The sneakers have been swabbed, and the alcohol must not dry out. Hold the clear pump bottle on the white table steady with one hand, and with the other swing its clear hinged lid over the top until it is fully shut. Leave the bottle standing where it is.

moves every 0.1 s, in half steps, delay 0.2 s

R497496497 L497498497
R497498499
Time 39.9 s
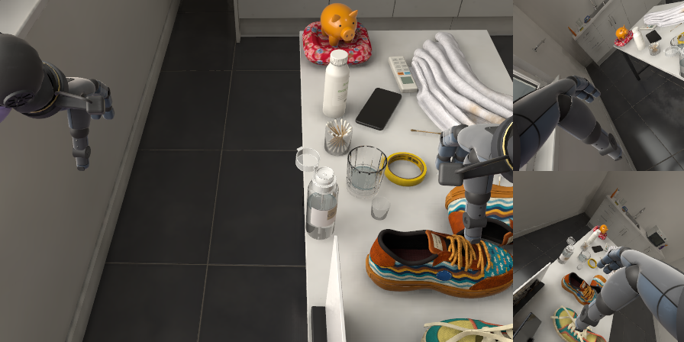C546 R550605344499600500504500600083t517489604i526592607m507592607e581621289 L438617384500600500495500400083t517511604i526408607m507408607e376617348

R495498504
R489502510501498504500
R483506519500498506500e499500504
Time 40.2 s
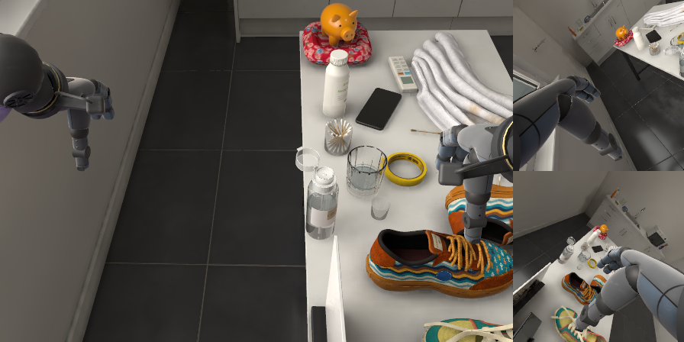C546 R550605344499600500504500600083t517489604i526592607m507592607e581621289 L438617383500600500495500400083t517511604i526408607m507408607e376617348

R480510526501498508500e498496505
R474512535502496510500e497500510
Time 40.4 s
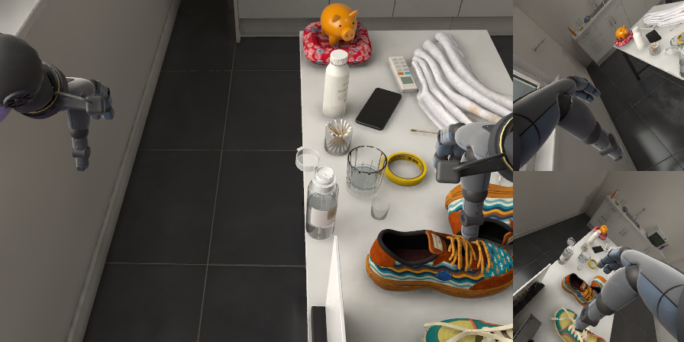C546 R549606346497600500503500600083t517489604i526592607m507592607e581621289 L438617384500600500495500400083t517511604i526408607m507408607e376617348

R469518543501496515500e496500512
R467522548500496517500e496498512
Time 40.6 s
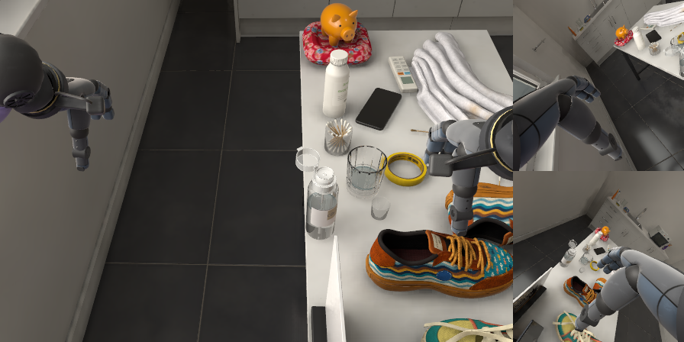C546 R546608350494600500503500600083t517489604i526592607m507592607e580621290 L438617384500600500495500400083t517511604i526408607m507408607e376617348

R464526553501498519500e496498512
R461530557501500519500e495498515
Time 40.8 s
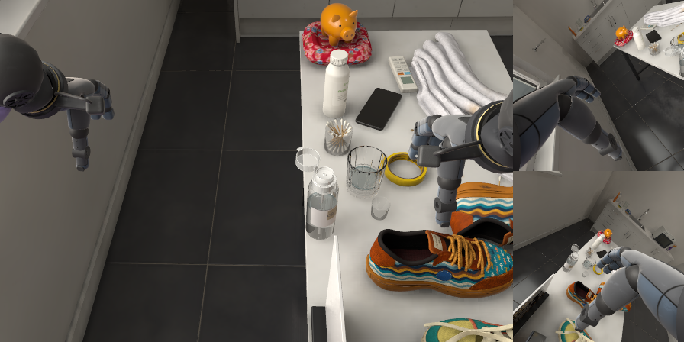C546 R543610355488599500501500600083t517489604i526592607m507592607e580621291 L438617384500600500495500400083t517511604i526408607m507408607e375617348

R460534559501500521500e495498515
R461540561501500525500e495500515
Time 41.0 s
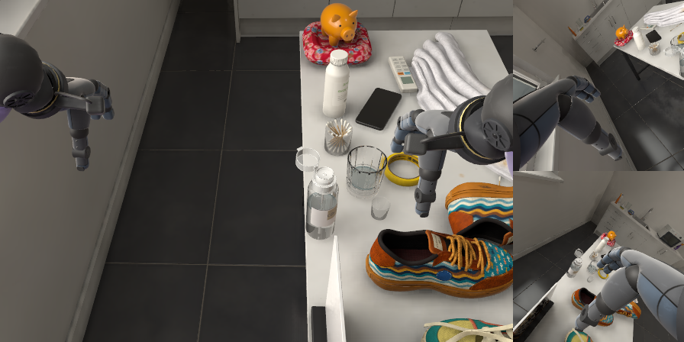C546 R539613361481598500501500600083t517489604i526592607m507592607e580621292 L438617384500600500495500400083t517511604i526408607m507408607e375617348

R462544561501504525500e495502515
R466548559501506525500e495502515
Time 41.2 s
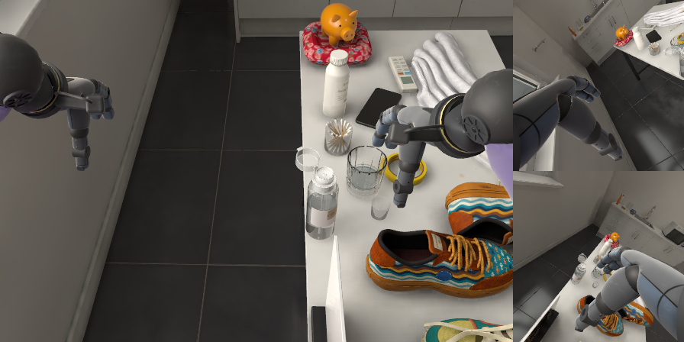C546 R535618368473596500500500600083t517489604i526592607m507592607e579621293 L438617384500600500495500400083t517511604i526408607m507408607e375617348

R471550560501508527500e495502515
R476554558501512527500e494498513
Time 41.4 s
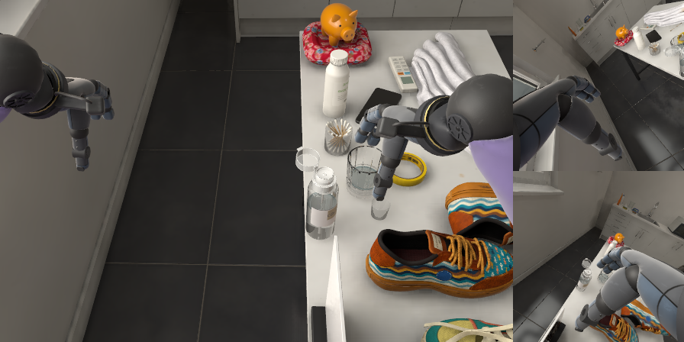C546 R531623375464593500502501600083t517489604i526592607m507592607e579621295 L438617384500600500495500400083t517511604i526408607m507408607e376617348

R482556556501514525500e494498513
R489556551503514525500e494496513
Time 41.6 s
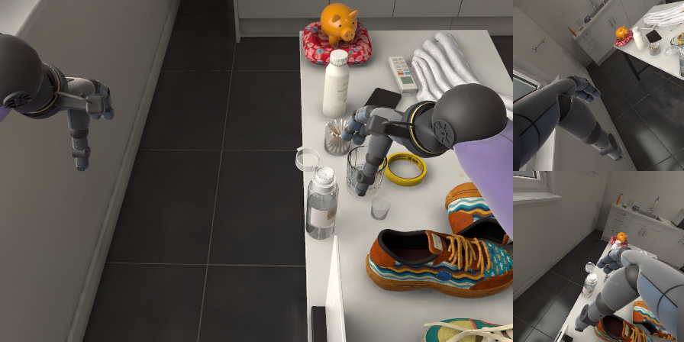C546 R528629383455589502505501600083t517489604i526592607m507592607e578621296 L438617384500600500495500400083t517511604i526408607m507408607e376617348

R496558548502516523500e494498513 L497500499
R503554544503518520500e494498513
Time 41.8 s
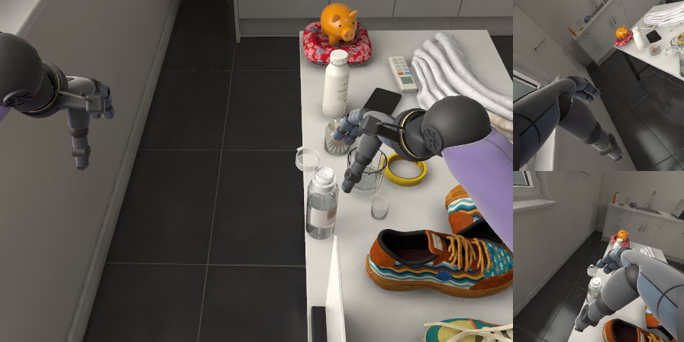C546 R526635389447585504510501599083t517489604i526592607m507592607e578620297 L438617383500600500495500400083t517511604i526408607m507408607e375617348

R507554538502518518500e495502510
R515552535504518518500e495502510
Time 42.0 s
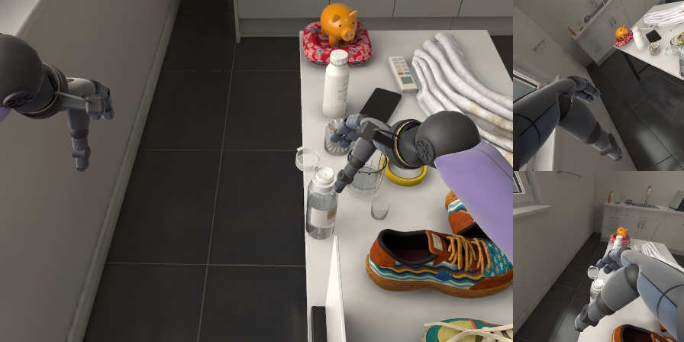C546 R526641394441580508516502599083t517489604i526592607m507592607e577620298 L438617384500600500495500400083t517511604i526408607m507408607e375617348

R519546529505518515500e496500508
R522542524505518513500e495498510
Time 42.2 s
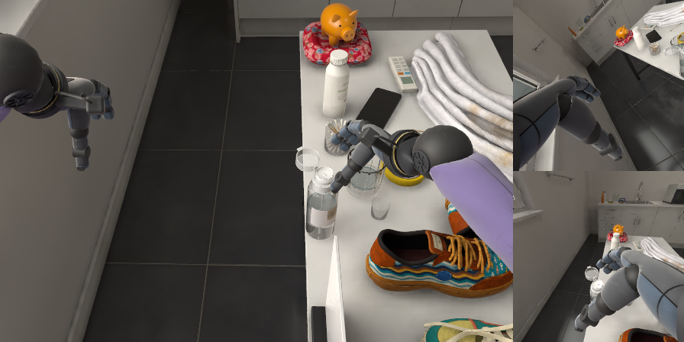C546 R527648399436576513523502597083t517489604i526592607m507592607e577620299 L438617384500600500495500400083t517511604i526408607m507408607e375617348

R522538520503516509500e495502510
R525532516505514509500e495500510
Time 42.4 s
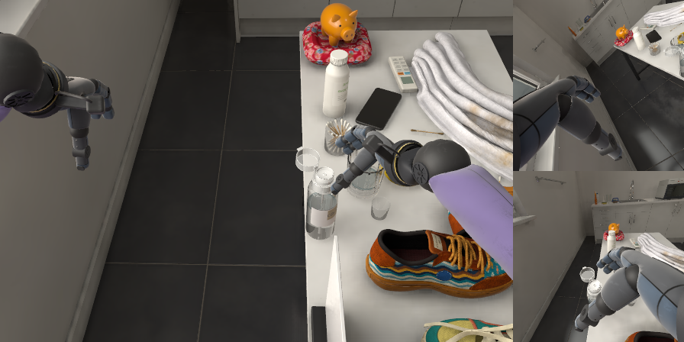C546 R530653402433572519529502596083t517489604i526592607m507592607e577620299 L438617384500600500495500400083t517511604i526408607m507408607e376617348

R523528511505512507500e495500510
R520520508504510505500e495498510
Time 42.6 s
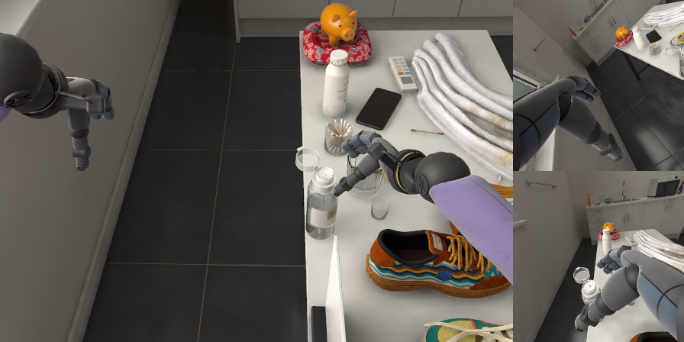C546 R532657405432569524534501594083t517489604i526592607m507592607e576620299 L438617384500600500495500400083t517511604i526408607m507408607e376617348

R515516505503508503500
R510510503503506501500
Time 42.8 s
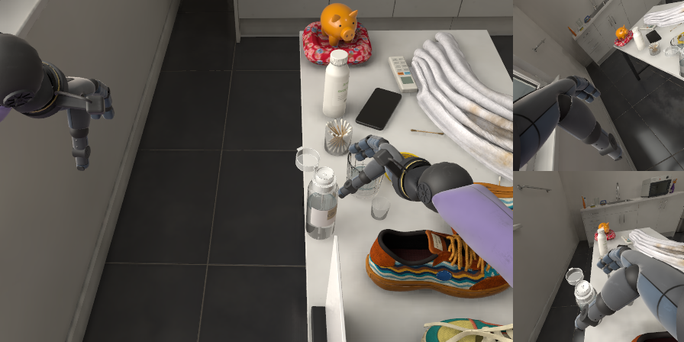C546 R535660406431567528538501593083t517489604i526592607m507592607e576620300 L438617384500600500495500400083t517511604i526408607m507408607e376617348

R504504499500504500500
hold
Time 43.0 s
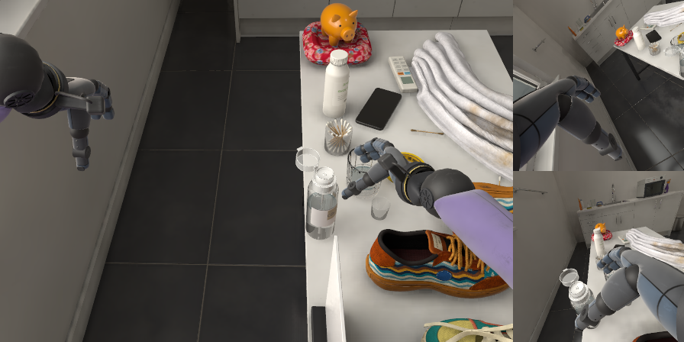C546 R537662407431566530540500591083t517489604i526592607m507592607e576620300 L438617384500600500495500400083t517511604i526408607m507408607e376617348

R497496497
hold
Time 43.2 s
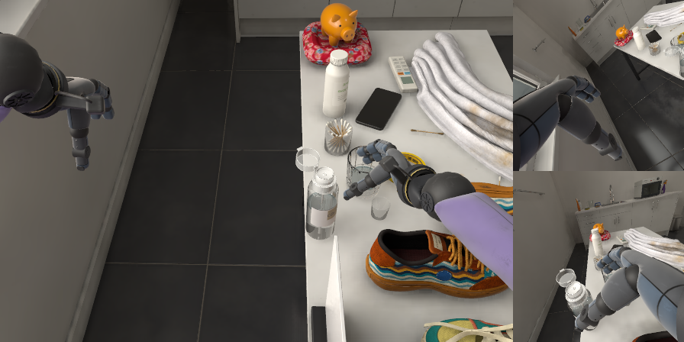C546 R538662407431566531542500591083t517489604i526592607m507592607e576620300 L438617384500600500495500400083t517511604i526408607m507408607e376617348

hold
hold
hold
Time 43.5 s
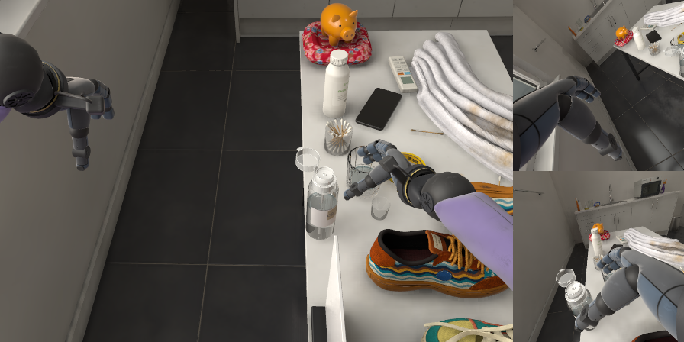C546 R538662407432566531542500591083t517489604i526592607m507592607e576620300 L438617384500600500495500400083t517511604i526408607m507408607e376617348

hold
R494494496
hold
R496494495
hold
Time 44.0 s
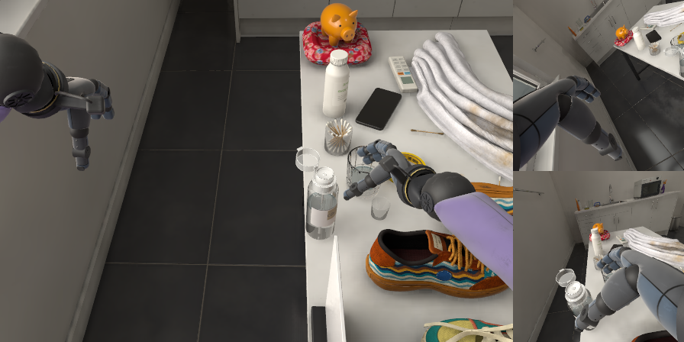C546 R537662407432566531541500591083t517489604i526592607m507592607e576620300 L438617384500600500495500400083t517511604i526408607m507408607e376617348

hold
hold
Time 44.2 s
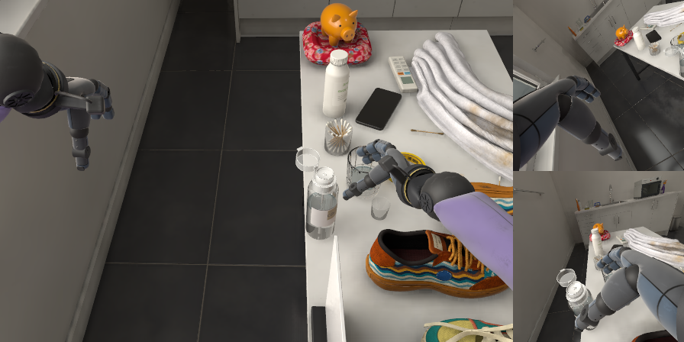C546 R537662407432566531541500591083t517489604i526592607m507592607e576620299 L438617384500600500495500400083t517511604i526408607m507408607e376617348

R496508499e503542503 L498510501e499512504
R497538497497500499500e511592500 L498528501e497528510
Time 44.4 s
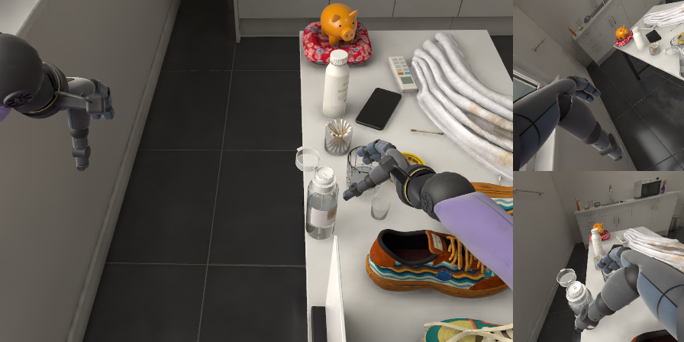C546 R537662407432566531541500591083t517489604i526592607m507592607e576620299 L438617384500600500495500400083t517511604i526408607m507408607e376617348

R501562496495500498500e511618500 L499542503e495538515
R500538500500500500500e507614502 L498540501e493534515
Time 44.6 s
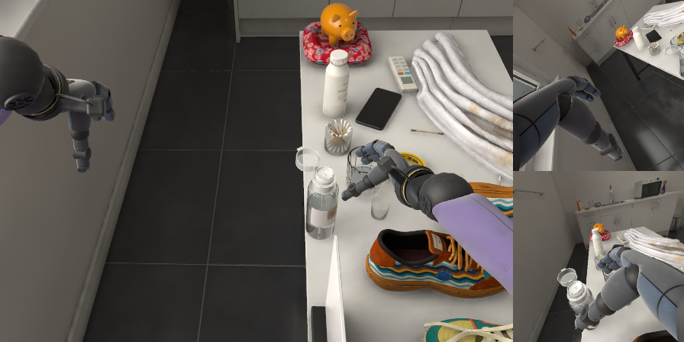C546 R537666407432566530541501591083t517489604i526592607m507592607e577629299 L438621384500600500495500400083t517511604i526408607m507408607e375620349

R496506501506500500500e504598501 L496528495e492526514
R497490497e498576501 L497510491
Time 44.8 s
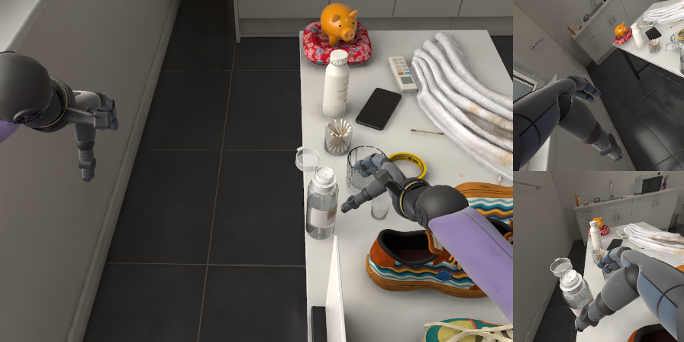C546 R537673407431567529541503591083t517489604i526592607m507592607e578641299 L438626385500600500495500400083t517511604i526408607m507408607e374624350

R499486496504500501500e494546502 L498498490
hold
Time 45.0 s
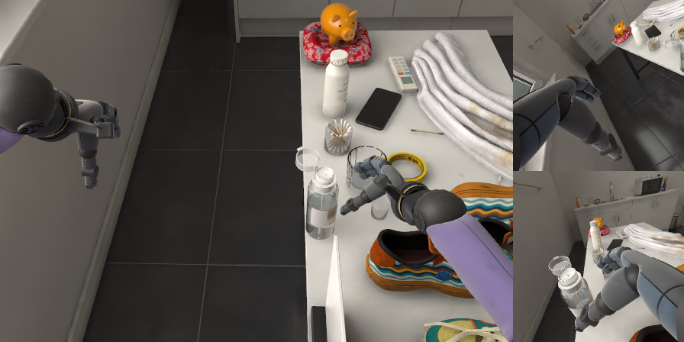C546 R537673407432566531542501591083t517489604i526592607m507592607e579650299 L438628384500600500495500400083t517511604i526408607m507408607e374626351

hold
hold
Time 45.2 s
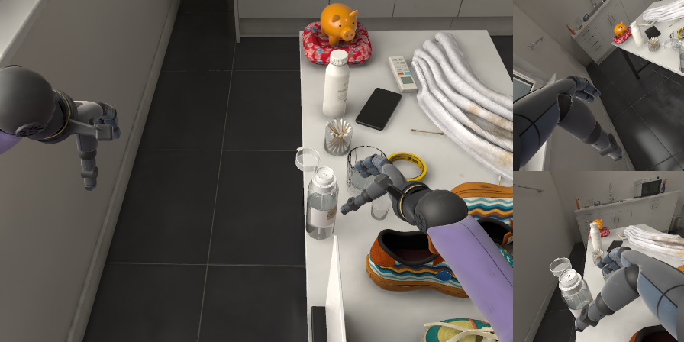C546 R537672407431566532542500591083t517489604i526592607m507592607e579652298 L438627383500600500495500400083t517511604i526408607m507408607e374625351

E500617
R497496497
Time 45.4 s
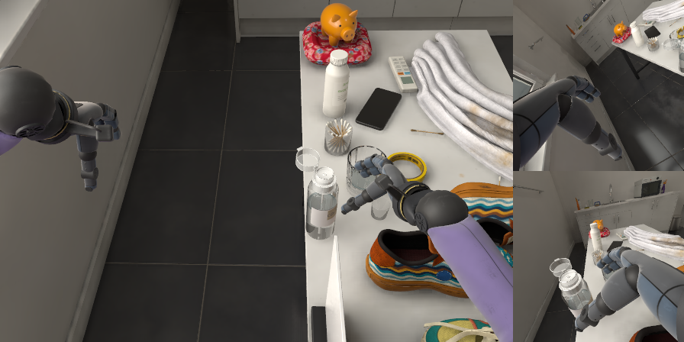C546 R537672407431566531542500591083t517489604i526592607m507592607e578652298 L438627383500600500495500400083t517511604i526408607m507408607e374625351

hold
hold
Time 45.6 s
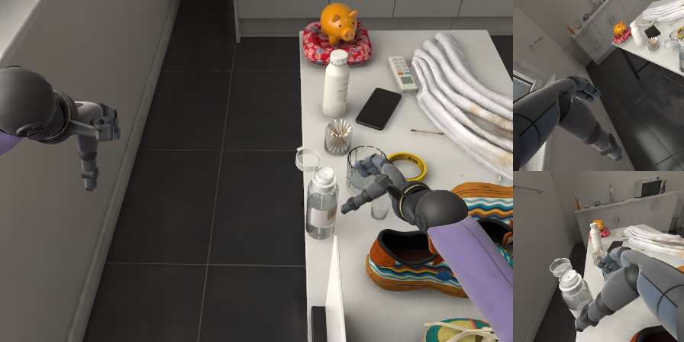C546 R537672407431565531542500591083t517489604i526592607m507592607e578652298 L438627383500600500495500400083t517511604i526408607m507408607e374625351

hold
hold
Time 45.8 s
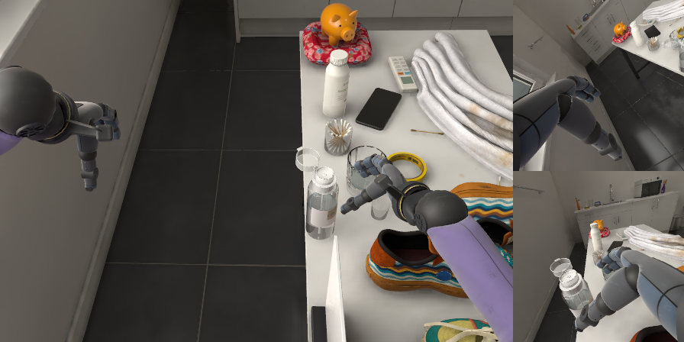C546 R537672407431565531542500591083t517489604i526592607m507592607e579652298 L438627383500600500495500400083t517511604i526408607m507408607e374625351

hold
Lt509494502i500497499m500497499
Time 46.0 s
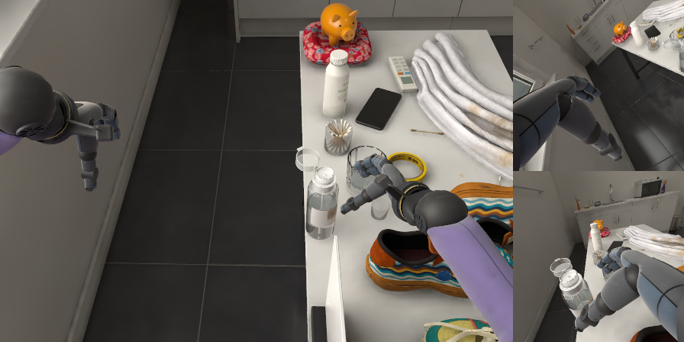C546 R537672407431565531542500591083t517489604i526592607m507592607e579652298 L438627383500600500495500400083t517511604i526408607m507408607e374625351

Lt536472499i500489497m500489497
Lt551446486i500473488m500473488
Lt540427469i500472486m500472486
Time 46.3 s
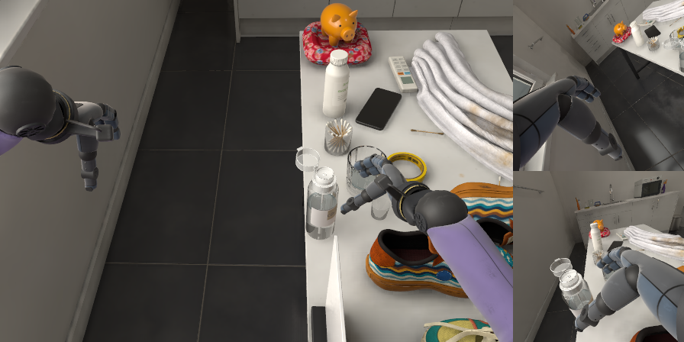C546 R537672407431565531542500591083t517489604i526592607m507592607e579652298 L438627383500600500495500400083t522508605i526407606m507407606e374625351

Lt503424459i500478486m500478486
Lt484447469i500488490m500488490
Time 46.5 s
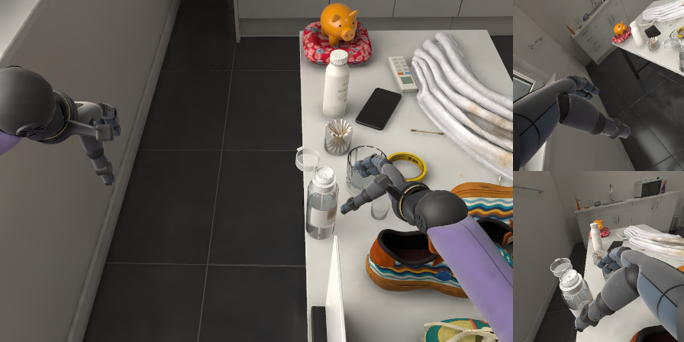C546 R537672407431565531542500591083t517489604i526592607m507592607e579652298 L438627384500600500495500400071t560478600i526391601m507391601e374625351

Li500492492m500492492
Lt490491495i500494494m500494494
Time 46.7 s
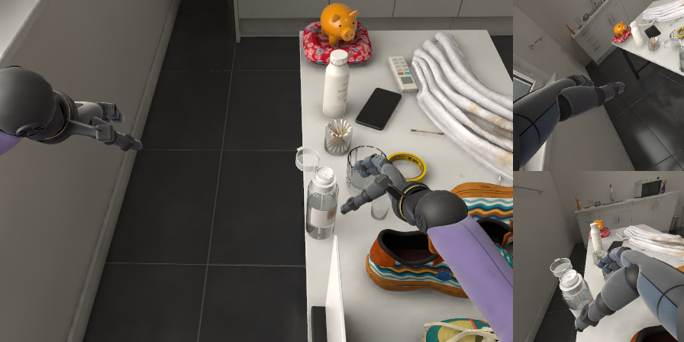C546 R537672407431565531542500591083t517489604i526592607m507592607e579652298 L438627384500600500495500400036t568429574i526377592m507377592e374625351

Lt495497499
hold
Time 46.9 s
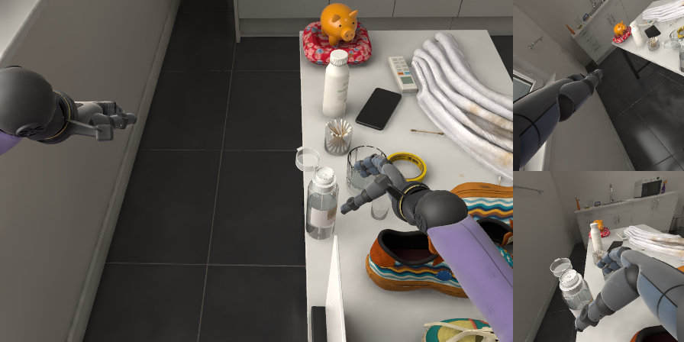C546 R537672407431565531542500591083t517489604i526592607m507592607e579652298 L438627384500600500495500400026t555414564i526373587m507373587e374625351

Re500486506 Lt499499500
Re502476506 Lt499500500i500500499m500500499
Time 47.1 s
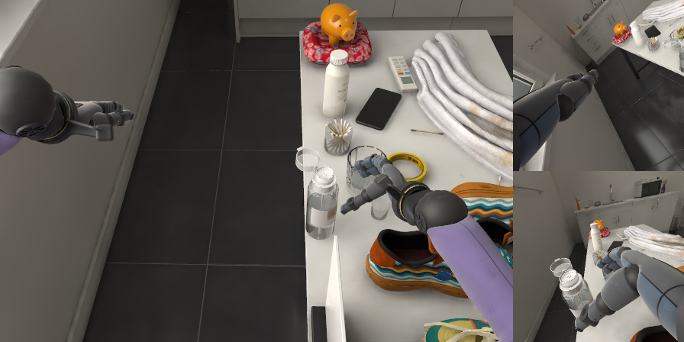C546 R537672407431565531542500591083t517489604i526592607m507592607e579652298 L438627383500600500495500400027t552413564i526370585m507370585e374625351

R499496498e501478504 Lt499499500
Re499480504 Li500499499m500501500
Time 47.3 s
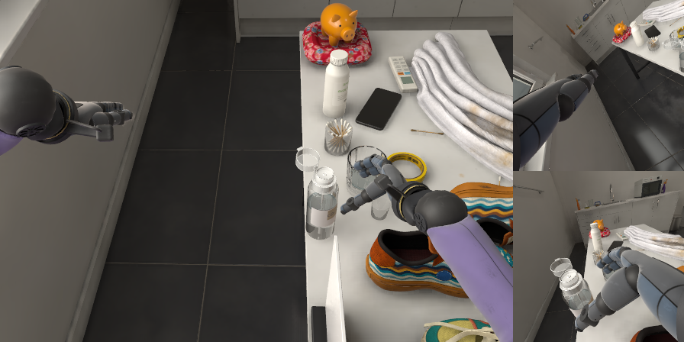C546 R537672407431566531542500591083t517489604i526592607m507592607e579649298 L438627384500600500495500400027t552412564i526370584m507370584e374626351

Re499480504 Lt497498500i500500501
Re499478504 L497498499t500500499m500500501
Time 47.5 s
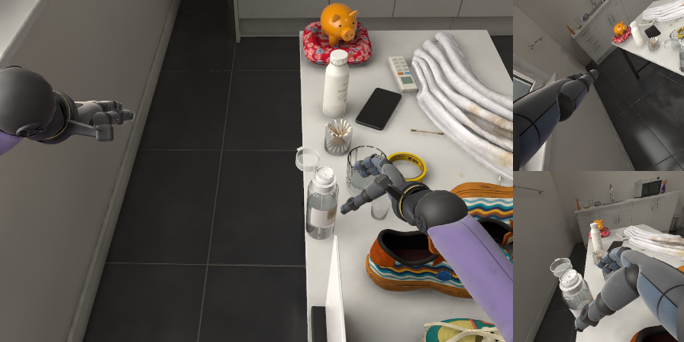C546 R537672407431566531542500591083t517489604i526592607m507592607e579646298 L438627384500600500495500400027t552412564i526370584m507370584e374625351

R497498497498500501500e498478507
R497498497e498478507 Lt497499500
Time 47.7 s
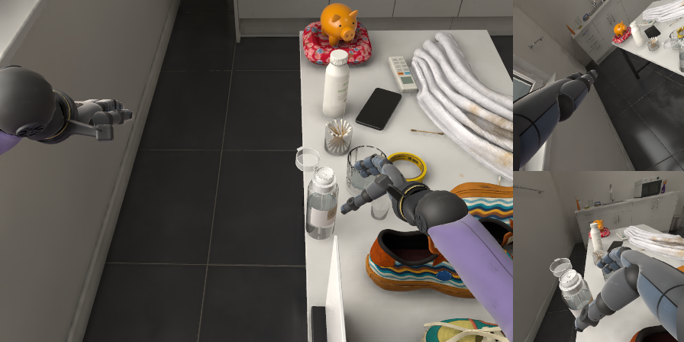C546 R537672407431566532542500591083t517489604i526592607m507592607e579644298 L438627383500600500495500400026t552412564i526370584m507370584e374625351

Re497480510 Lt494497500i500499499
Re498480505 Li500500499m500499499
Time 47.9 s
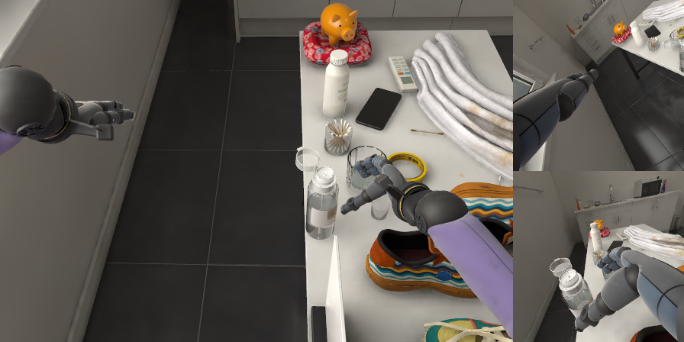C546 R537672407431566531541500591083t517489604i526592607m507592607e579641298 L438627384500600500495500400028t554413563i526370585m507370585e374625351

Re496478508 Lt499499500i500500499m500501500
Re495478510 Li500500499m500500499
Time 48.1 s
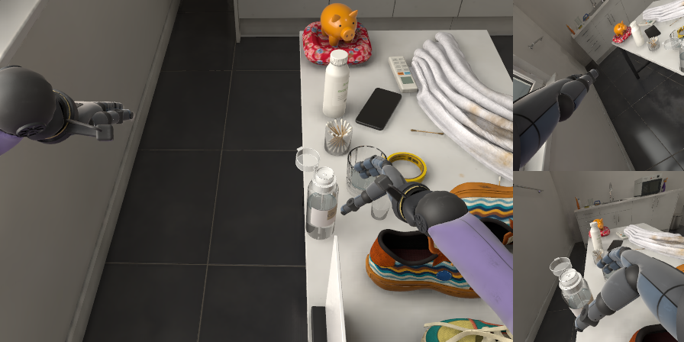C546 R537672407431566531541500591083t517489604i526592607m507592607e579639299 L438627384500600500495500400026t551412563i526370585m507370585e374625351

R497498499e495482510 Li500501500m500501500
Re496484506 Li500501501
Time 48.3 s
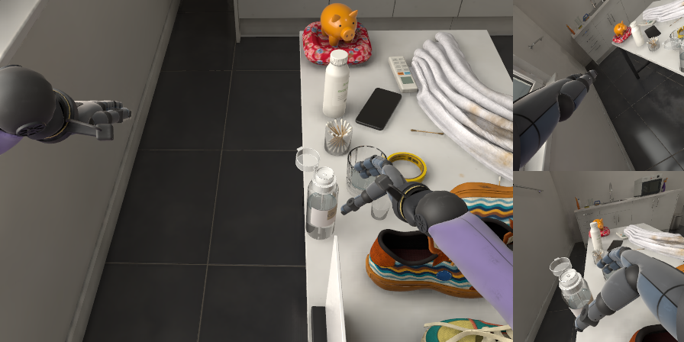C546 R537672407431566531541500591083t517489604i526592607m507592607e579637299 L438627384500600500495500400026t551411563i526370584m507370584e374625351

Lt501500500i500500501m500500501
Lt500500501i500501501m500501501
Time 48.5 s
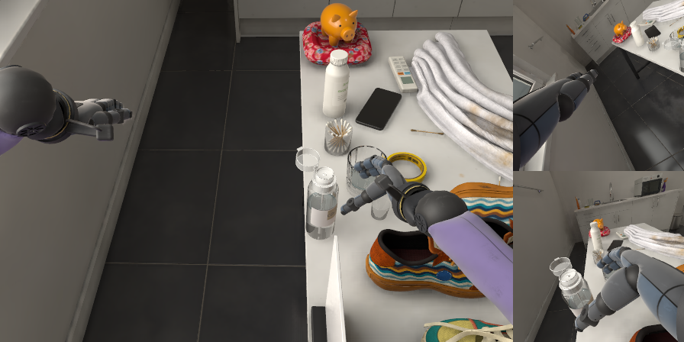C546 R537672407431566531541500591083t517489604i526592607m507592607e579635299 L438627384500600500495500400026t551412563i526371584m507371584e374625351

Li500499500m500499500
Lt501500500
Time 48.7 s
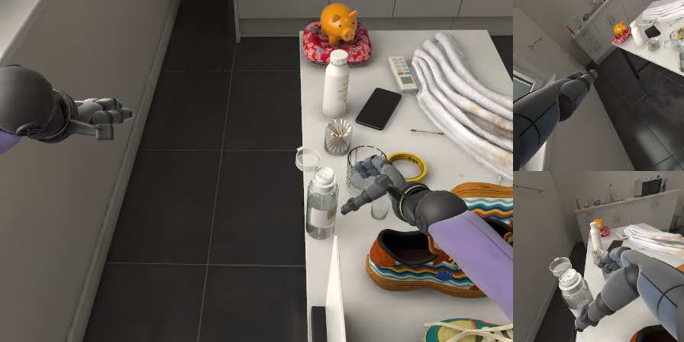C546 R537672407431566531541500591083t517489604i526592607m507592607e579635299 L438627383500600500495500400026t552412563i526370585m507370585e374625351

Rt500502501i500498500m500498500 Lt500500499
Rt500506502i500496501 L513508500500500494500t499500500e498500501
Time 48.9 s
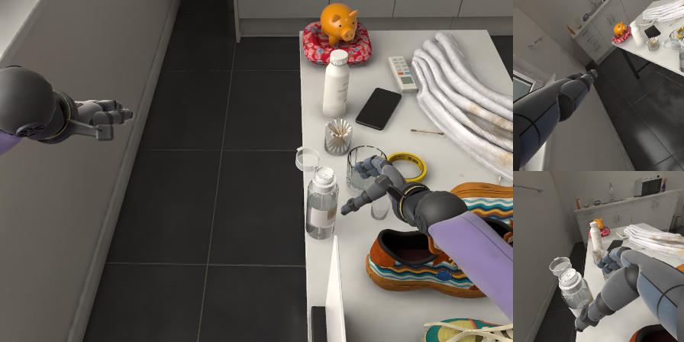C546 R537672407431566531541500591083t517489604i526592607m507592607e579635299 L438627384500600500495500400026t552412564i526370585m507370585e374625351

R497498497t500501500i500499500m500499500 L533522503500502487500t498499500i500501501e496498499
R496500499t500501500i500498500m500498500 L551538507497504480500t495498500e496498499
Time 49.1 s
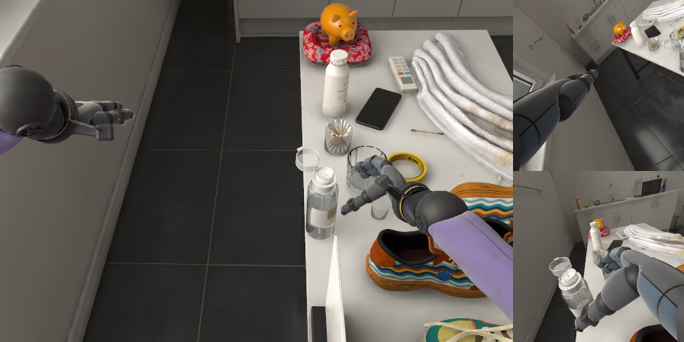C546 R537672407431566531541500591083t517490605i526591607m507591607e579635299 L438627384500600500495500400027t554413563i526370584m507370584e374625351

R494500500 L567548510497504474500t498499500e500502500
R494502500 L574556511497504469500e508512504
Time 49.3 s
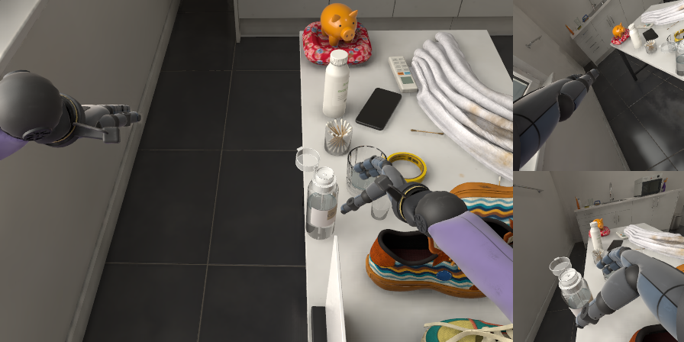C546 R537672407432566531541500591083t517492605i526590607m507590607e579635299 L443631384506600499494500400027t553412563i526370585m507370585e373625351

R494502500 L577558512497504467500e515534507
L575560513497504467500
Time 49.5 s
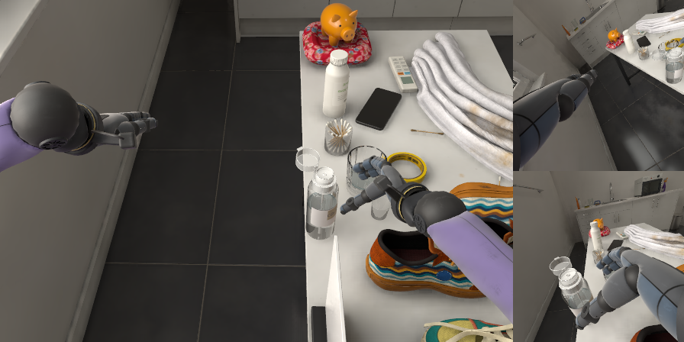C546 R537673407431566531541500591082t517492605i526589607m507589607e579635300 L451637386516599498492499400026t551412563i526370585m507370585e374625351

R494500500 L575562513498504465500
R494500500 L572560512497504463500
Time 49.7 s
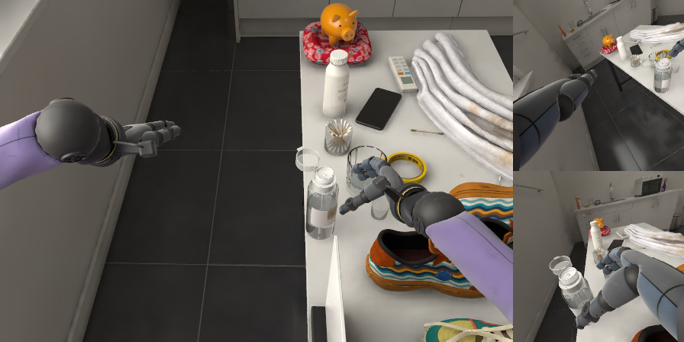C546 R536673408431566531541500591081t517492605i526589607m507589607e579635300 L460643387528596496491498400026t551412563i526370585m507370585e376631352

R494502500 L568558511495506463500
R493500498501502502500 L564556511496506465500
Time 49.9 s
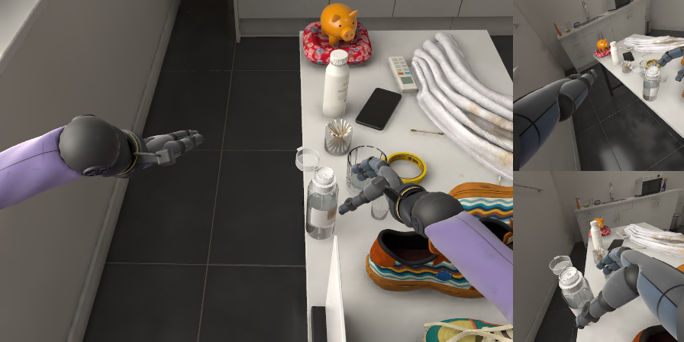C546 R536674408431566531541500591081t517492605i526589607m507589607e578635301 L469650389540591494489498401026t551412563i526370585m507370585e379639353

R493500498 L559554510498504465500
R496500499500500500500 L553552511497504463500e516566490
